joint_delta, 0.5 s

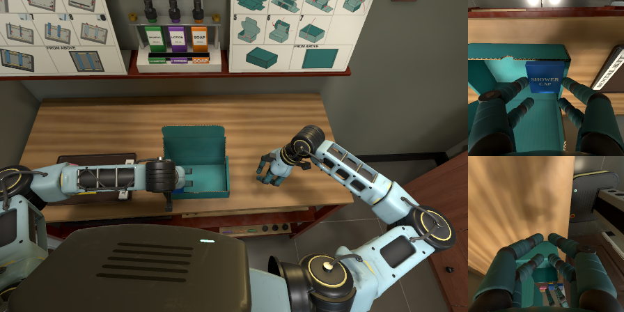R joints 54 74 -60 120 -86 76 49, 402 -227 906, 1 34 -94, -99 11 3, 6, tips 18 -11 131, 19 11 131, -19 11 131, -19 -11 131. L joints 74 34 -87 126 53 -94 -1, 409 61 902, 38 1 -93, 2 100 1, 48, tips 19 31 131, 19 -33 132, -19 -27 131, -19 28 131. Torso joints 676. Base. Camera 89 -58 1637, 47 -9 -88, -8 -100 6

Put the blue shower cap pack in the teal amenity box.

R500501500502500499501500t500500500i500500500m500500500r500500500 L473345467291455561474496t500499500i500502500m500500500r500500500 B500500500
